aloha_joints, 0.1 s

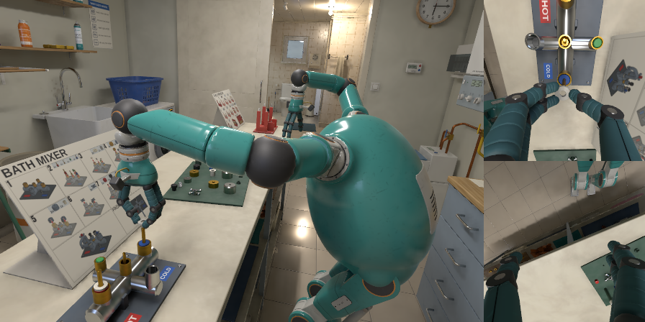R joints 137 93 -81 130 123 -96 -20, 345 -239 201, 0 -1 -100, 4 100 -1, 126, tips 0 -75 146, 12 74 147, -12 74 147. L joints 128 124 -99 89 -78 101 10, 338 615 146, -3 -2 -100, 95 31 -4, 13, tips 0 15 145, 12 -16 146, -12 -15 146. Torso joints 403. Base. Camera -169 1000 501, 51 -80 -33, -84 -55 5
[2.242, 2.159, -1.720, 1.560, -1.360, 1.755, 0.172, 0.11, 0.000, 0.015, 0.145, 0.012, -0.016, 0.146, -0.012, -0.015, 0.146, 2.399, 1.623, -1.416, 2.274, 2.139, -1.676, -0.347, 1.00, 0.000, -0.075, 0.146, 0.012, 0.074, 0.147, -0.012, 0.074, 0.147, 0.403, 0.000, 0.000, 0.000]

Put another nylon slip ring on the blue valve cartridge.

[2.221, 2.163, -1.747, 1.568, -1.356, 1.707, 0.165, 0.00, 0.000, 0.007, 0.142, 0.012, -0.010, 0.144, -0.012, -0.009, 0.144, 2.399, 1.624, -1.416, 2.274, 2.139, -1.677, -0.347, 1.00, 0.000, -0.075, 0.146, 0.012, 0.074, 0.147, -0.012, 0.074, 0.147, 0.403, 0.000, 0.000, 0.000]
